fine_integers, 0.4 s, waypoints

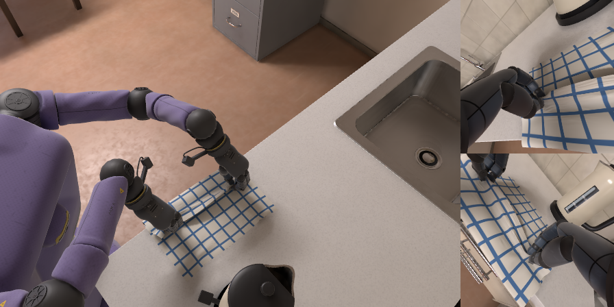R 523 23 23, 0 0 -100, 88 -48 0, 0, tips 17 33 107, 26 44 107, 7 44 107. L 676 149 24, -1 1 -100, -91 41 1, 0, tips 18 -37 103, 26 -49 106, 7 -49 106. Camera 683 -332 919, -2 54 -84, 100 6 2
52329,2312,2340,-27034,-15973,-69,0,1658,3295,10664,2632,4372,10744,718,4376,10746,67596,14898,2446,17036,-26382,-127,0,1755,-3733,10274,2632,-4869,10601,718,-4868,10601

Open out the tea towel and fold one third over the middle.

52313,2261,2117,-27035,-15978,-76,0,1984,6415,9089,2632,2468,9516,718,3168,10116,67655,14853,2183,17036,-26384,-107,0,1961,-5557,9360,2632,-3186,9698,718,-4020,10179
